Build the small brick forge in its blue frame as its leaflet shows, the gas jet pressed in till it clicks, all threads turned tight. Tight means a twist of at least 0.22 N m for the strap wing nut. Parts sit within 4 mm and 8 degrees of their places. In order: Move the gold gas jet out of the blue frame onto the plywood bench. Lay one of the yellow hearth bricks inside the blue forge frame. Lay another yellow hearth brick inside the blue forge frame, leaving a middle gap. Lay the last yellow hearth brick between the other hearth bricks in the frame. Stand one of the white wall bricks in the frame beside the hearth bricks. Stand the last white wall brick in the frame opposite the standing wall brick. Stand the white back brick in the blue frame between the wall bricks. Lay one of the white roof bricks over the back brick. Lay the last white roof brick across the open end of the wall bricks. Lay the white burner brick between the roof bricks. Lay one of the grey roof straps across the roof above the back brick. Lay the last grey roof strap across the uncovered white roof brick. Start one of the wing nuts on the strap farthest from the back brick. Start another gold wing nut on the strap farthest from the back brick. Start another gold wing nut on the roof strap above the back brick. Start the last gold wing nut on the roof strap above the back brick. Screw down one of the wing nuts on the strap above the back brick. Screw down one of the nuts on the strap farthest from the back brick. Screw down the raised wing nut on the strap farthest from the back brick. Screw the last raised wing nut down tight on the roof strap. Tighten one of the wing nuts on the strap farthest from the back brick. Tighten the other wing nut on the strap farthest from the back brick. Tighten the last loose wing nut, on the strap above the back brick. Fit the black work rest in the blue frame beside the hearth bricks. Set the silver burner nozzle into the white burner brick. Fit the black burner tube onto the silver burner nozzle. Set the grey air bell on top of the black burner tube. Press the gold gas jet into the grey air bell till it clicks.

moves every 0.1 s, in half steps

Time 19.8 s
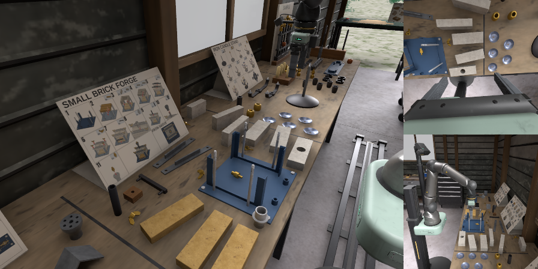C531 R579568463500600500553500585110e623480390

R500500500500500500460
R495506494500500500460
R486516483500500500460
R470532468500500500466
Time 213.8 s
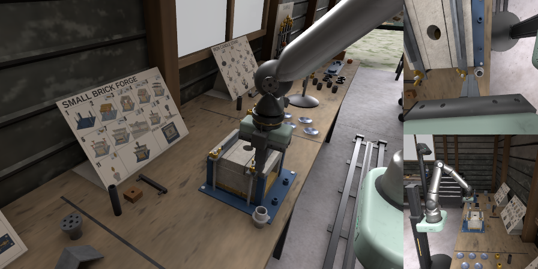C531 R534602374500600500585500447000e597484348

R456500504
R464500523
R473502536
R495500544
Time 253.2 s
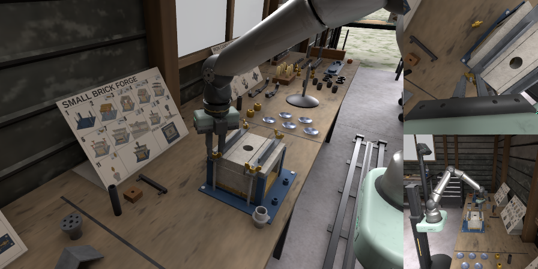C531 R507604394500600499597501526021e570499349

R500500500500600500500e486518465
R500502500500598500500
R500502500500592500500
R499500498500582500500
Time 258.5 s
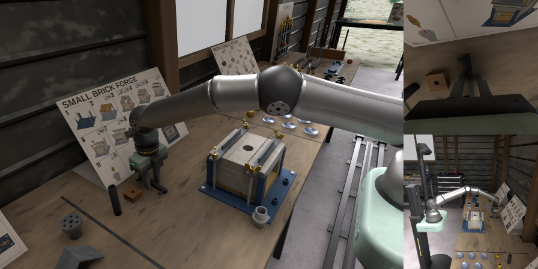C531 R459639400500600500560500580031e536548369

hold
hold
hold
R500500500500500500484
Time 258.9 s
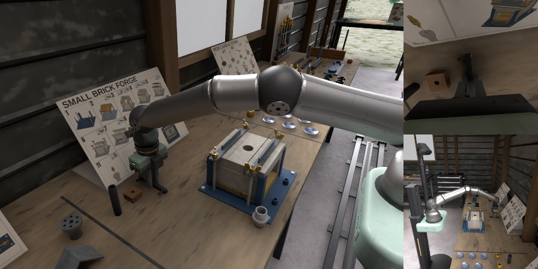C531 R459639400500600500560500580016e536548369

hold
hold
hold
R500488500
R500474500
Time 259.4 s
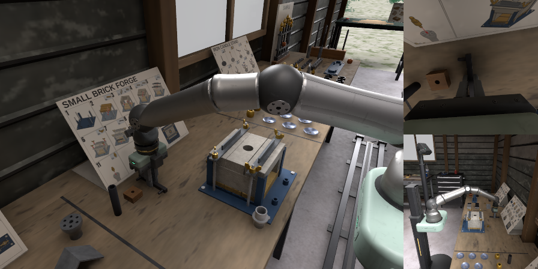C531 R459639400500600500560500580012e537547369

R500450500e508476491
R500430500
R500420500
R500424500
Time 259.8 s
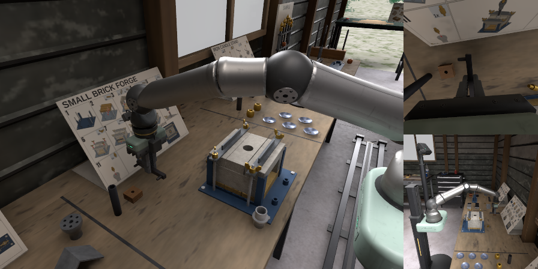C531 R459623401500600500560500580012e539540367

R500440500
R500460500
R500476500
R500486500
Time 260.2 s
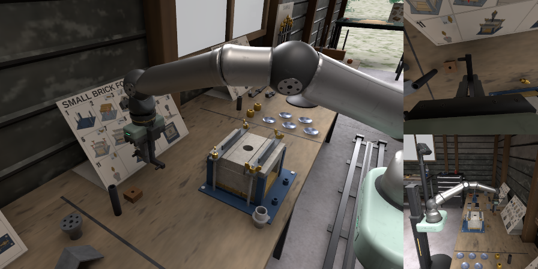C531 R459615400500600500560500580012e540536368

R500494500
R500498500
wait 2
B500499500
B499493500
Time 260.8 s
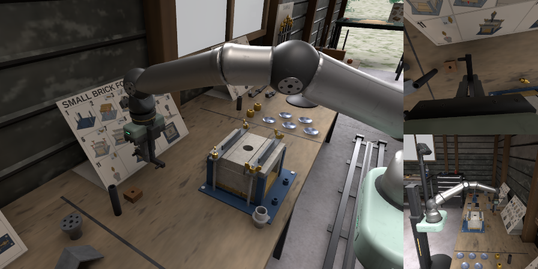C531 R459614401500600500560500580012e541536368

B499483500
B500472500
B499461501
B498452501
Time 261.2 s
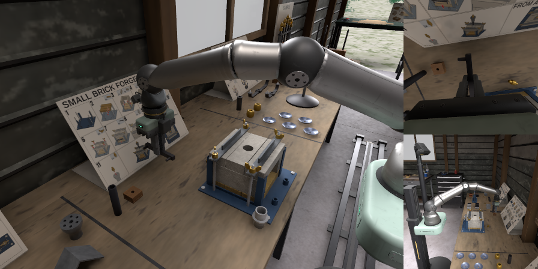C531 R465615410501600500560500580012e547536377

B498445501
B498440501
B498437501
B498436501
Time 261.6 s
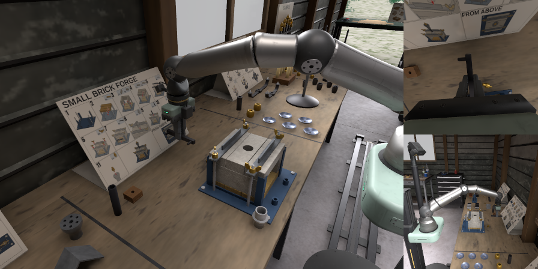C531 R482614434500600500560500580012e561536399

B498438500
B498442500
B498447501
B498454501
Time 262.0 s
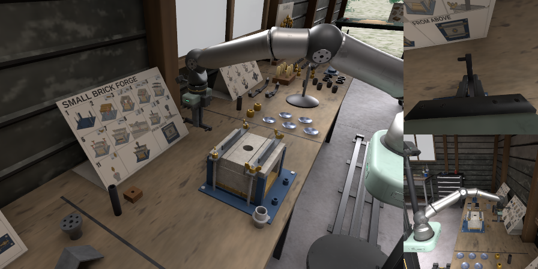C531 R496614455500600500560500580012e576536421

B499464501
B500474500
B499486500
hold
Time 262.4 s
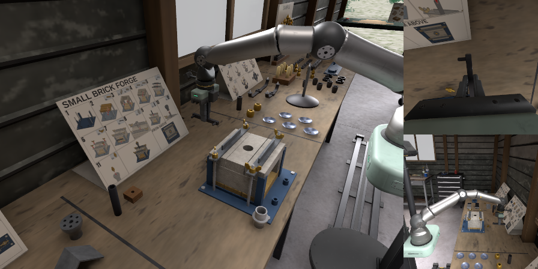C531 R501614463500600500560500580012e583536431

hold
hold
hold
hold
hold
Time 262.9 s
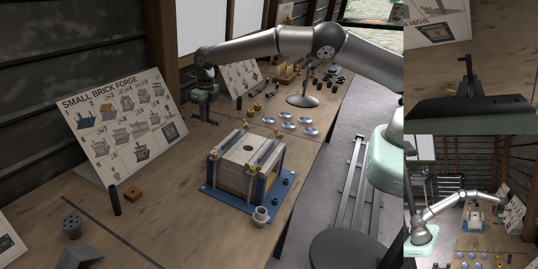C531 R501614463500600500560500580012e583536430

hold
Re504492517
Re506488529
Re509488532
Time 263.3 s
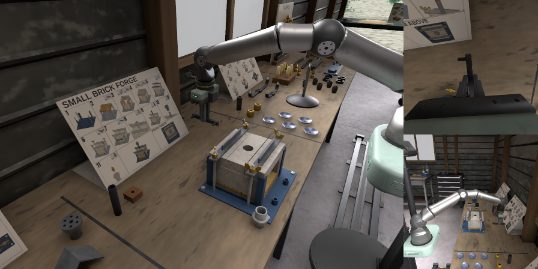C531 R501614463501600500560500580012e583535434

Re507490530
Re507492530
Re506494532
Re507494530
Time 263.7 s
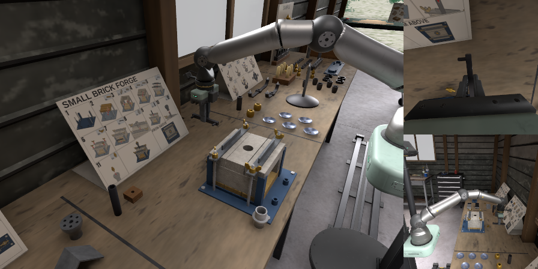C531 R501614463501600500560500580012e585533440

R500484500
R500466500
R505440493503498500500
R511416488508494501500
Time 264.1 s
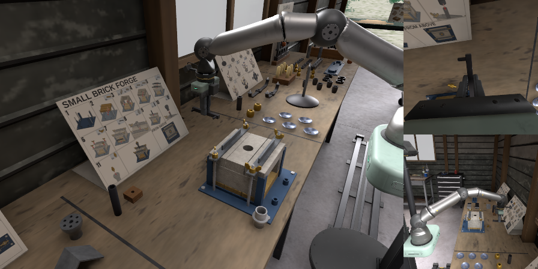C531 R501605462500600502559498581012e587529442

R523410475518486503500
R537422460531478505500
R547448450539472506500
R550474444542468506500
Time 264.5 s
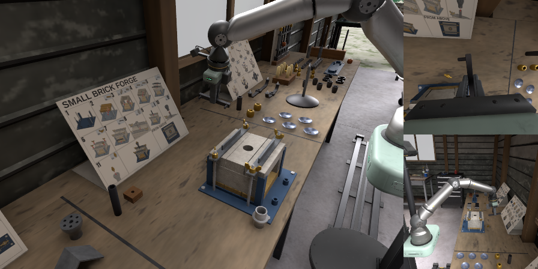C531 R510590453493597525544480588012e598511429

R551492443543468508500
R552496440543468508500
R550496439543468508500e558462427
R549498440545468506500
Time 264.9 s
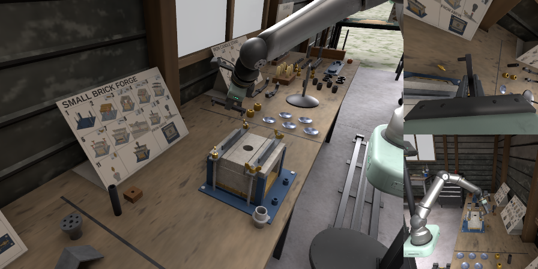C531 R521590440478582552524453585012e612499411

R549498440545468506500
R549496437543470508500
R549496437543470508500
R549496437543468508500
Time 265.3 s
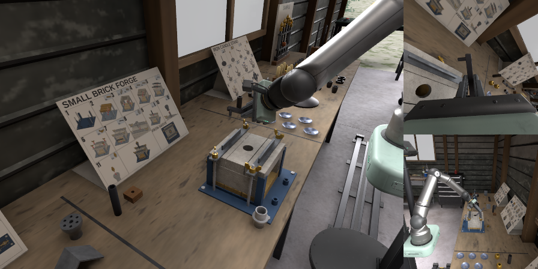C531 R532589426458560568508428569012e624496395

R548494436545468506500
R548494436545468506500
R548494433545468509500
R547494431545468509500
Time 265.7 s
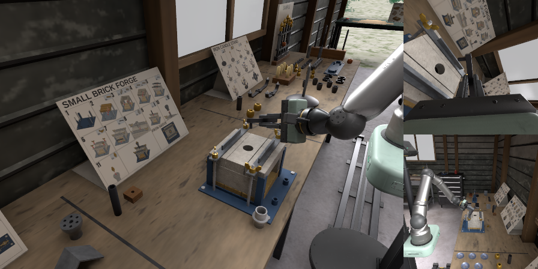C531 R543588411438533571499409541012e634497381

R548498430543470508500
R548506430543470508500
R545526433541470508500
R542552438538472507500
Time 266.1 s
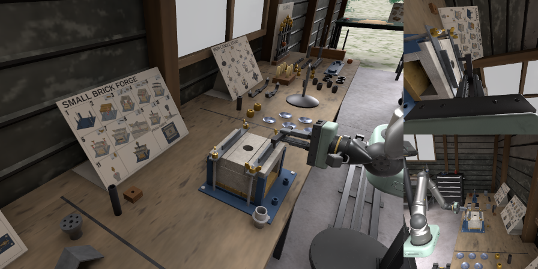C531 R553592396421507561499401510012e641505366

R531576456528480505500
R516594476514490501500
R505604493e478600440
R502604499500500500500e476602450
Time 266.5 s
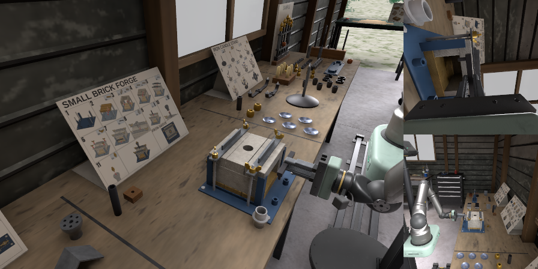C531 R556610391417500555500400500012e638526350

R500588500500500500500
R500566503
R501542502
R500522500
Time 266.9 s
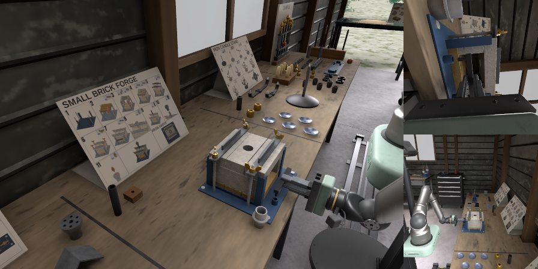C531 R556626391416500555500400500012e634541344

R500510500
hold
hold
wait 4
R499498498
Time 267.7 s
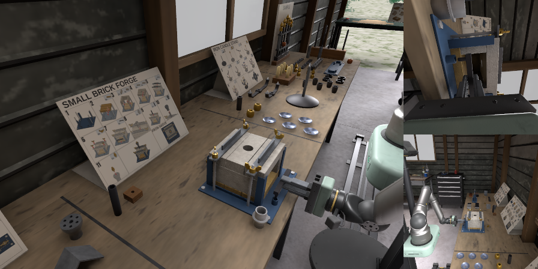C531 R556627391417500555500400500012e634542344

R497498497
hold
hold
R500504500
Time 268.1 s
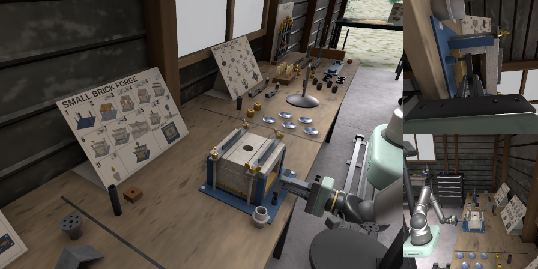C531 R556627391417500555500400500012e634542344

R500510500
R499510498
R499508498
hold
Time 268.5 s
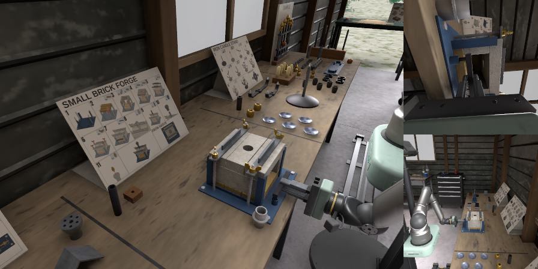C531 R556629391417500555500400500012e633544344

R500502500500498500500
hold
hold
R498508501
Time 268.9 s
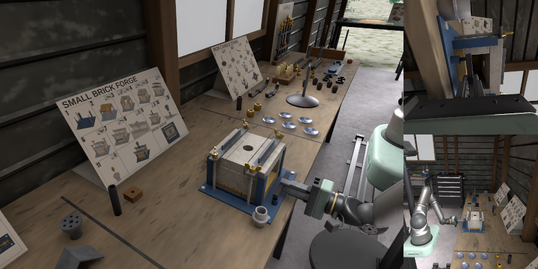C531 R556629391416500555500400500012e633544344

R498516501
R500516500
R500510500
hold
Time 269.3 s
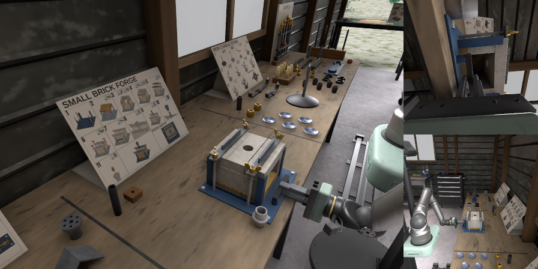C531 R556632391416500555500400500012e633547343

hold
hold
R499500498500500500510
R499500498500500500508
hold
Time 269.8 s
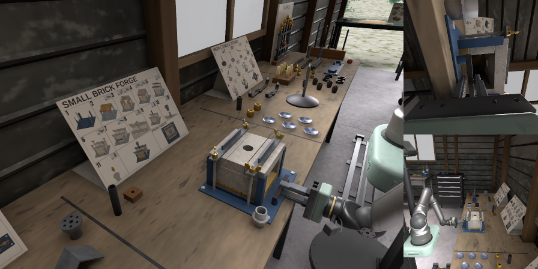C531 R556632391416500555500400500020e633547343

hold
R507500496
R519500489
R525492484
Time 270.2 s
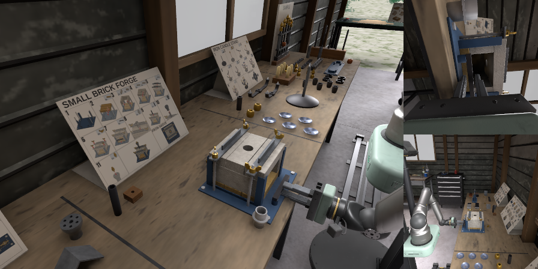C531 R558632390416500555500400500020e634547342

R522480486
R515456490
R506426495e509426526
R502406499
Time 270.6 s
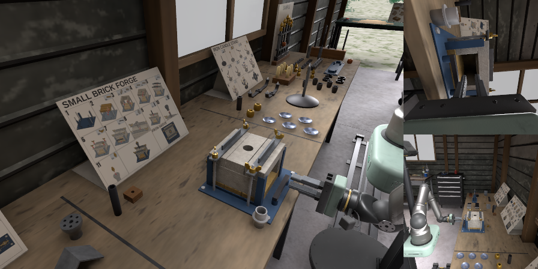C531 R561622387416500554500400500020e637536345

R498400501
R495406497499498493527
R487416490494494481500
R477440485491492471500
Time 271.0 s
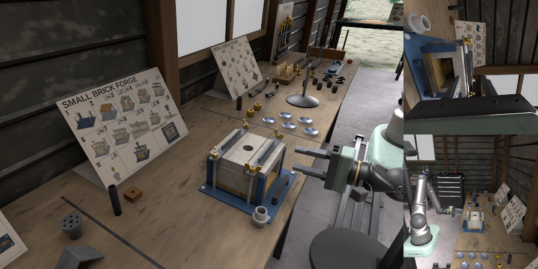C531 R559600386415511552490401503047e642513358

R471474478488490461500
R467502473485488455500
R467518473484486453500
R470528473485486452500
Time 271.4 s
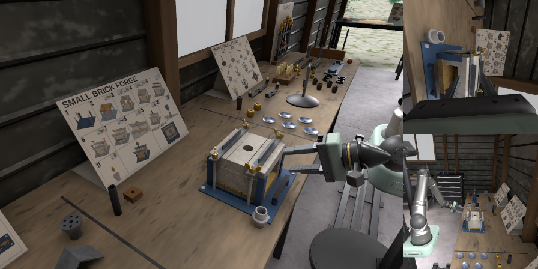C531 R552601380420544541456411511047e641498375

R471530472485486452500
R471528472485486452500
R473528471485486452500
R473528471483486452500
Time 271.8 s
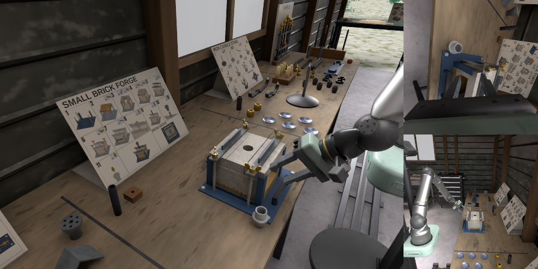C531 R546607374439575527426434514047e634495386

R474528472483486452500
R475526474485484452500
R477526473485484452500
R477526473485486452500
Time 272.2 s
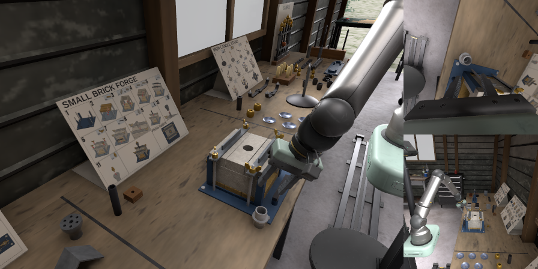C531 R540613368468594512406467511047e618498399

R478524474485486452500
R483520477485488458500
R489514483488490468500
R494510487492492478500
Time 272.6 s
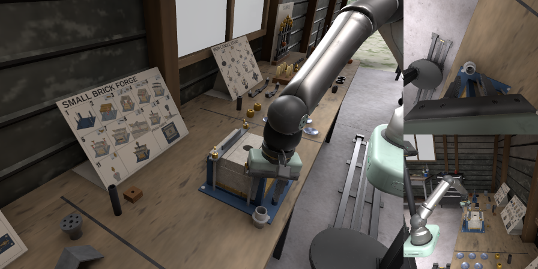C531 R537616363495600501400495504047e602509408

R496506493497496487500
R499504498499498493500
hold
hold
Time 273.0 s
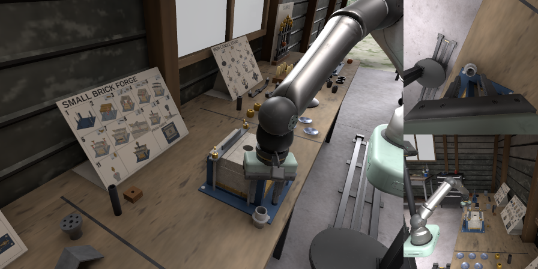C531 R536617362500600500400500503047e598513409

R500500500
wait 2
R500518500
R500538500
R500550500500502500500
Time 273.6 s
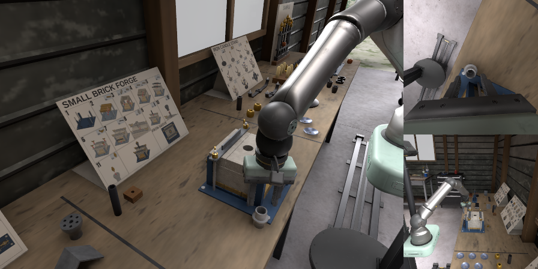C531 R536621362500600500400500503047e597514409

R500548500
R502538499
R500522497
R499510498
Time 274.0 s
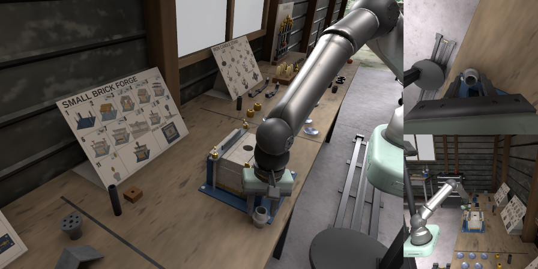C531 R536629362500600500400500504047e594518407

hold
hold
R500498500500500500488
hold
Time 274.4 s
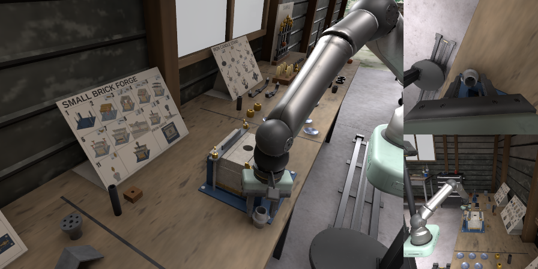C531 R536630362500600500400500504047e594519407

hold
hold
R500500500500500500466
hold
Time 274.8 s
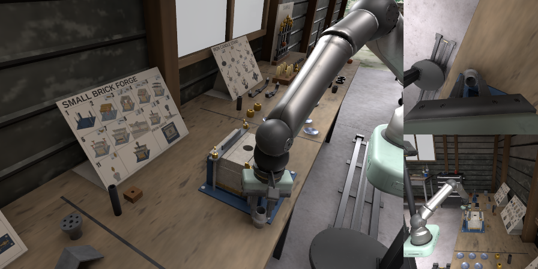C531 R536630362500600500400500504029e594519407

hold
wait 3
R500486500
R501468502
R500438500
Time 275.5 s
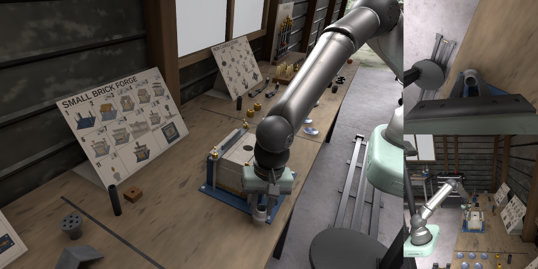C531 R536626362500600500400500504029e595517408

R502414499
R500402500
R500400500
R500398500
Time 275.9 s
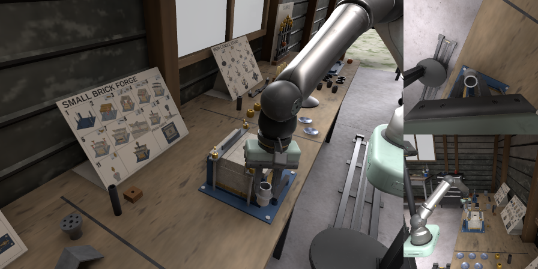C531 R536606362500600500400500504029e602508411

R501400502
R499414511
R497432524
R494462552
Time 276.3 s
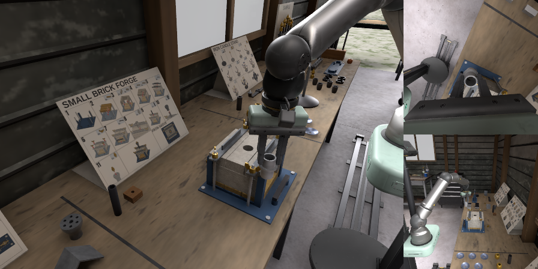C531 R536587365500600500400500504029e608502414

R494488579
R492502596
R492504599
R493506600
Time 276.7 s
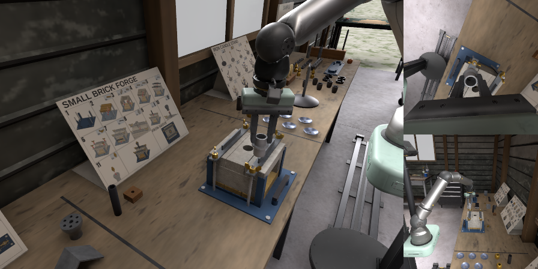C531 R535586382500600500400500504029e611498423

R492506599
R494510589
R495516575
R496524545
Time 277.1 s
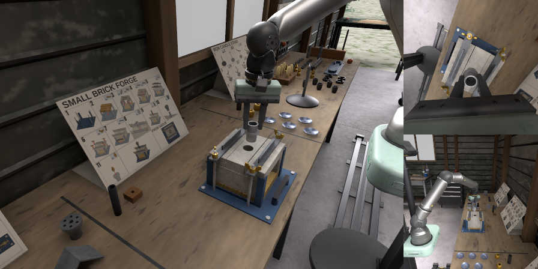C531 R533589404500600500400500504029e613497431

R499532517
R498526501
R500516500
hold
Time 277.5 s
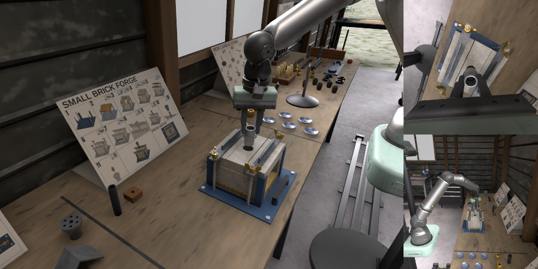C531 R533594406500600500400500504029e611498432

hold
hold
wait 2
R500508500498500501500
R500516500
